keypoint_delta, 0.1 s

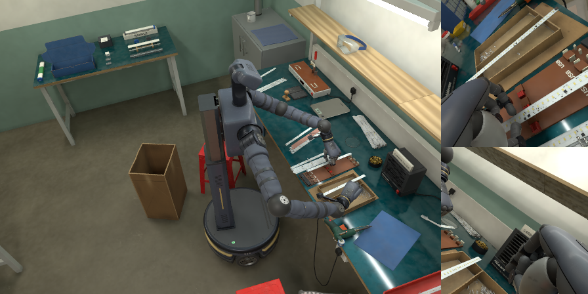R 526 1402 1080, 48 71 52, 47 -71 53, 0, tips 21 44 80, 17 48 124, 6 43 74, -10 41 66, -22 39 60. L 478 1502 1348, -2 100 0, -41 0 91, 4, tips 18 -33 106, 19 -59 108, 6 -45 62, -10 -42 56, -22 -42 51. Base. Camera 2293, -7 70 71, 100 10 0

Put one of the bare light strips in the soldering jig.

R500500500t500500500i500500500m500500500r500500500l500500500 L498510497503500499499500507t502495498i500504497m500500500r500500500l500500500 B500500500
